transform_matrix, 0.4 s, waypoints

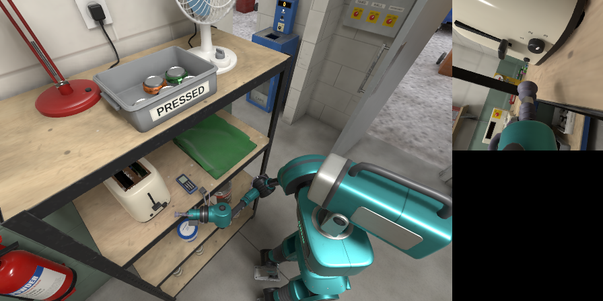R 502 -114 1032, 100 3 2, 3 -56 -83, 40. Camera 298 223 1799, 1 -66 -76, -100 0 -1
matrix: 0.008 0.035 0.999 0.502 -0.826 -0.562 0.026 -0.114 0.563 -0.826 0.024 1.032; gripper: 0.040

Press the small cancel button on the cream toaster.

matrix: -0.151 -0.415 0.897 0.555 -0.814 -0.463 -0.351 -0.083 0.561 -0.783 -0.267 1.027
